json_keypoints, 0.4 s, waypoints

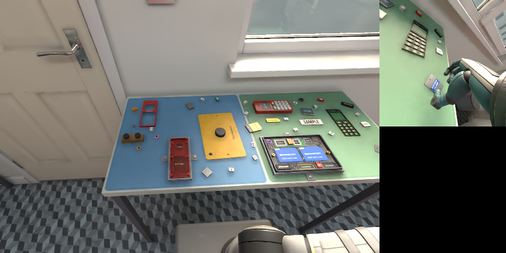R 344 -526 821, 0 0 -100, 84 -55 0, 27, tips 13 12 90, 13 66 91, 5 36 62. Base. Head -3 48. Camera 18 153 1327, 67 -4 -74, -5 -100 0
{"arm": {"points": [344.2, -526.6, 940.5, 324.8, -513.3, 820.6, 363.9, -538.9, 820.5], "thumb": [13.1, 11.9, 90.4], "index": [13.4, 66.1, 91.5], "middle": [5.3, 36.3, 62.1]}, "base": [0.0, 0.0, 0.000], "head": [-0.053, 0.839]}

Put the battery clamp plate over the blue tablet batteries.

{"arm": {"points": [345.3, -524.3, 930.7, 325.7, -511.9, 810.7, 365.0, -537.6, 810.8], "thumb": [13.0, 11.7, 90.4], "index": [13.5, 66.2, 91.4], "middle": [5.3, 36.5, 61.6]}, "head": [-0.056, 0.839]}
